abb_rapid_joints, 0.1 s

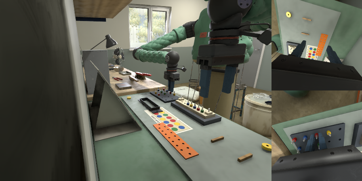R joints 67 24 -88 110 -113 90 -83, 625 69 910, 0 0 -100, 20 98 0, 15. L joints 89 53 -94 73 -89 85 99, 921 513 1072, 0 0 -100, 98 -20 0, 72. Torso joints 783. Base. Camera 1299 707 1193, -50 -81 -30, -84 54 -3
T_ROB_R: MoveAbsJ [67.0,24.1,-87.7,110.0,-112.7,90.3,-83.2], vmax, fine, tool0;
T_ROB_R: g_MoveTo 14.5;
T_ROB_L: MoveAbsJ [89.3,52.5,-93.6,73.0,-89.4,85.5,98.9], vmax, fine, tool0;
T_ROB_L: g_MoveTo 71.8;
Set_torso [782.9];
Set_base [0.0,0.0,0.0];

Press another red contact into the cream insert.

T_ROB_R: g_MoveTo 0.0;
